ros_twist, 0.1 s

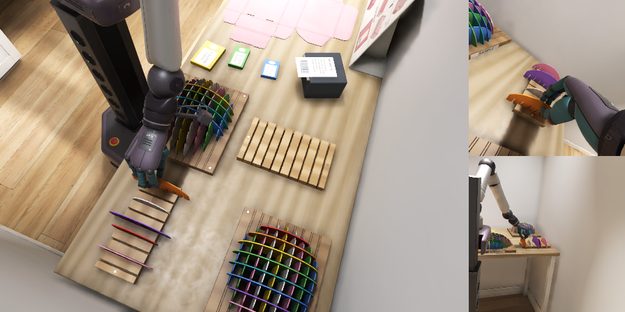R 484 -331 78, 4 -17 -98, 22 -96 18, 8, tips 15 35 124, 24 58 126, 6 59 125, -10 40 66, -22 39 60. Base. Camera 778 -460 754, -23 38 -90, 82 57 3

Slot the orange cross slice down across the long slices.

twist: {linear: {x: 0.000, y: 0.000, z: 0.000}, angular: {x: 0.00, y: 0.00, z: 0.00}}
gripper: {position: 0.009}
thumb: {thumb_x: 0.000, thumb_y: 0.000, thumb_z: 0.000}
index: {index_x: 0.000, index_y: 0.000, index_z: 0.000}
middle: {middle_x: 0.000, middle_y: 0.000, middle_z: 0.000}
ring: {ring_x: 0.000, ring_y: 0.000, ring_z: 0.000}
little: {little_x: 0.000, little_y: 0.000, little_z: 0.000}
cmd_vel: {linear: {x: 0.000, y: 0.000}, angular: {z: 0.00}}
